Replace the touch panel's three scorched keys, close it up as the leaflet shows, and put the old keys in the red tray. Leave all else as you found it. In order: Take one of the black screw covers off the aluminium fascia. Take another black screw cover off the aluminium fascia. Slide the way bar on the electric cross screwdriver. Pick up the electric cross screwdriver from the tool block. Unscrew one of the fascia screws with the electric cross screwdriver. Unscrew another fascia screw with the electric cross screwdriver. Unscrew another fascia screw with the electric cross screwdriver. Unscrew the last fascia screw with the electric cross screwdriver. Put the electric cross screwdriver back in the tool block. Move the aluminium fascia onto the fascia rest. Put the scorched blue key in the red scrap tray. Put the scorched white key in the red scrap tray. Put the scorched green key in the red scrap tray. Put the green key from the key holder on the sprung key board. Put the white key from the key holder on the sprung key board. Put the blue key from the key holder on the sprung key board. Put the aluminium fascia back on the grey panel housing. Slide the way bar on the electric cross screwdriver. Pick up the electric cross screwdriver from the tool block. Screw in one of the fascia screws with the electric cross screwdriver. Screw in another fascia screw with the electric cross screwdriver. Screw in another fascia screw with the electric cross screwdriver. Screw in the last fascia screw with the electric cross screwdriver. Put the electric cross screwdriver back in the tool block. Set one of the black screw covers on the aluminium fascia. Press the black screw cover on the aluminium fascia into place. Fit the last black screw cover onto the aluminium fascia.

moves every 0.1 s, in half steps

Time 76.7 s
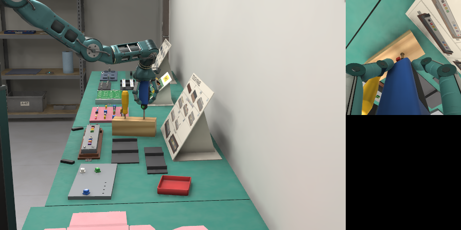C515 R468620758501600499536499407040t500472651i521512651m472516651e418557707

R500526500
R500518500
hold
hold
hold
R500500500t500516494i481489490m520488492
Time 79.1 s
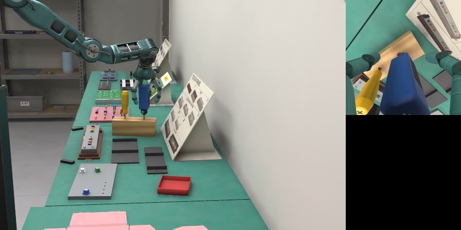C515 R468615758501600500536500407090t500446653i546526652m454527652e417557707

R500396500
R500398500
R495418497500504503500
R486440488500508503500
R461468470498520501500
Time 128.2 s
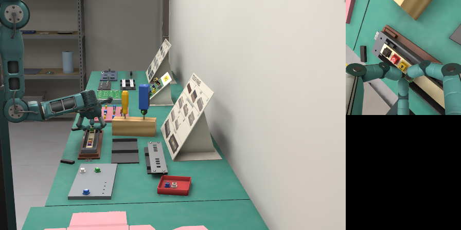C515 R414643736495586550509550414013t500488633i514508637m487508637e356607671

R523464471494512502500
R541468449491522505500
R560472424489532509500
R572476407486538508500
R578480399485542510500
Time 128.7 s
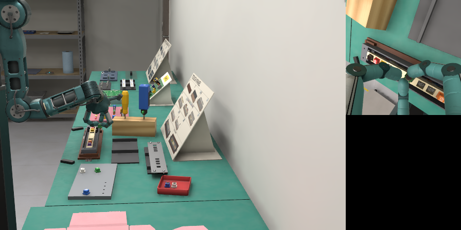C515 R427636718501590543484543411012t500488633i514508637m487508636e359608672

R580482398486542508500
R580486398485544507500
R580488398487544506500
R578488399488544504500
R580490398488544502500
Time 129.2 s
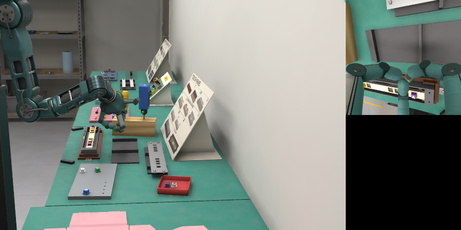C515 R447632692510594532449532420013t500488633i514508637m487508636e371607671

R580492398488544502500m507496495
R582492397490546500500
R582492397490546500500
R580492398492544499500
R580492398493544498500
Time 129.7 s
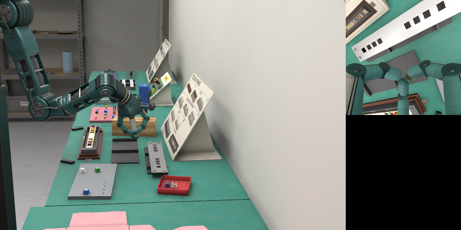C515 R468630665519596519421526444012t500488633i514508637m487508636e384604665

R580494398493546495500
R580496398495546494500
R581496400495544494500
R582496397497542492500
R582498397497542492500
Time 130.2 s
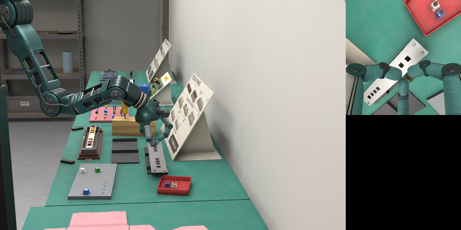C515 R488629638528596507407529477012t500488633i514508637m487508636e396598657

R580500398498542491500
R580500401497540490500
R577500403498538488500
R568502412500532490500
R553504432499524493500
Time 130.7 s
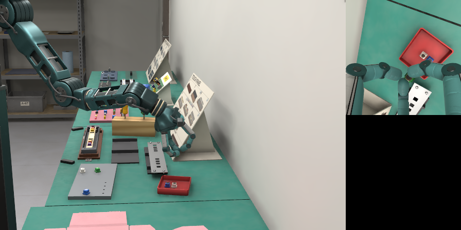C515 R507629614535594498407535508012t500488633i514508637m487508636e410586647

R536504456499514496500
R519502479498506497500
R508500494
hold
hold
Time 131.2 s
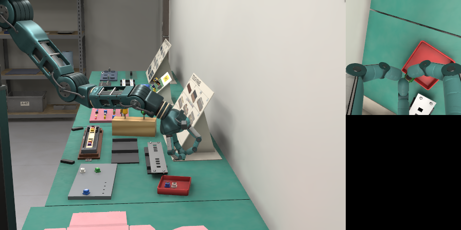C515 R511629609537593495408537511012t500488633i514508637m487508636e415581644

hold
hold
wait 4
R500508500e500506500
R499522498e500522500
R500538500e500538500
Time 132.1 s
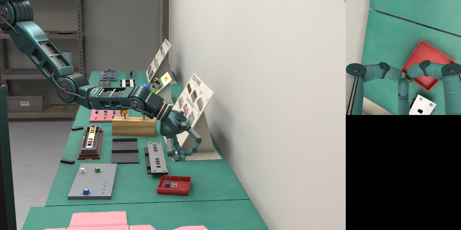C515 R511631609537593495408537511012t500488633i514508637m487508636e415583644

R500546500e500546500
R500544500e500546500
R500532500e500536500
hold
hold
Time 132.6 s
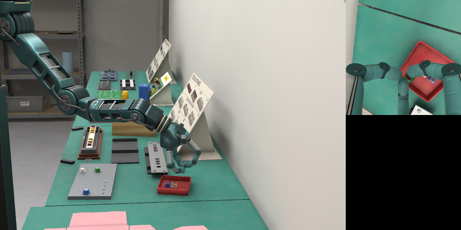C515 R511641609537593495408537511012t500488633i514508637m487508636e415592644

hold
hold
R500502500
hold
hold
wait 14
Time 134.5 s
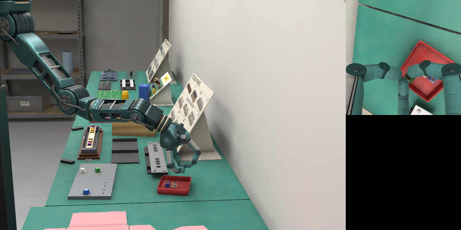C515 R511640609537593495408537511012t500488633i514508637m487508636e415592644

R500518500
R500536500
R500548500502500499500
R503548500
R500540500
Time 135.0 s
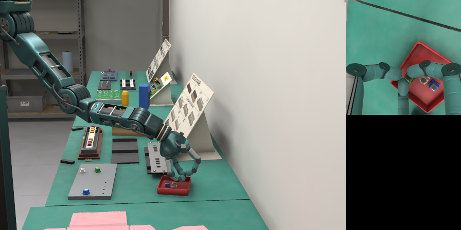C515 R511649609537593496408537511012t500488633i514508637m487508636e416591644

R500528500
R500514500
hold
R500500500
hold
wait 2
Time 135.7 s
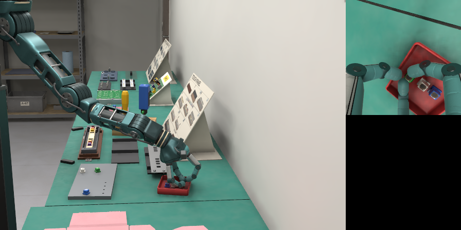C515 R511653609537593496408538511012t500488633i514508637m487508636e416590643

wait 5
Rt500498501i494497496m505497496
Rt500495502i499499498m500500498
Rt500492503i503502500m496502500
Ri504502500m495503500
hold
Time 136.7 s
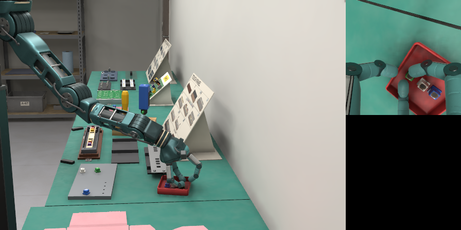C515 R511653609537593496408538511022t500481636i517510636m483510636e416590643

hold
hold
Rt500499500
hold
Rm501500500
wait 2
R500478500t500498500i501501500m499501500
R497458502
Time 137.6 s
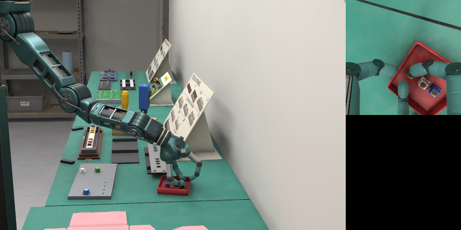C515 R511650609538593495408538511026t500478636i518511636m482511636e416590643

R479452506500492500500
R457460514502484499500
R425472521503472498500
R397484528505462496500
R379498535505454493500
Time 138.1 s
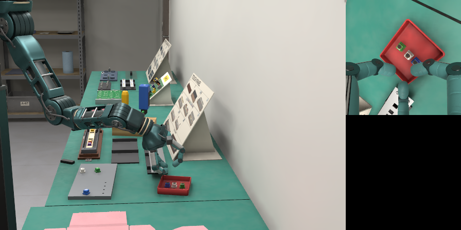C515 R494642615540592505409540492028t500477636i519511637m481511636e402602646

R376506537504454492500
R375514538503456490500
R378518536503458490500
R385520535503464490500
R397522531504470492500
